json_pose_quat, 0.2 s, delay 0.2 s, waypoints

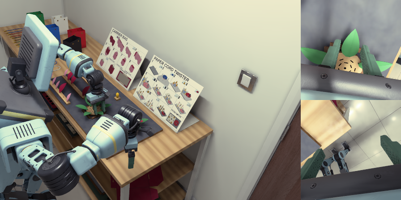R 420 -471 207, 0 0 -100, -35 -94 0, 110. L 515 -15 65, 2 -16 -99, -100 -6 -1, 40. Base. Camera 14 -1089 1062, 50 62 -61, 82 -57 9
{"right": {"position": [0.420, -0.471, 0.207], "rotation": [0.000, 0.984, -0.176, 0.001], "gripper": 0.110}, "left": {"position": [0.515, -0.015, 0.065], "rotation": [0.053, 0.725, -0.684, 0.063], "gripper": 0.040}, "base": [0.000, 0.000, 0.000]}

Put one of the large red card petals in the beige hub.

{"right": {"rotation": [0.000, 0.985, -0.170, 0.000]}, "left": {"position": [0.515, 0.007, 0.094], "rotation": [0.058, 0.551, -0.831, 0.046], "gripper": 0.046}}
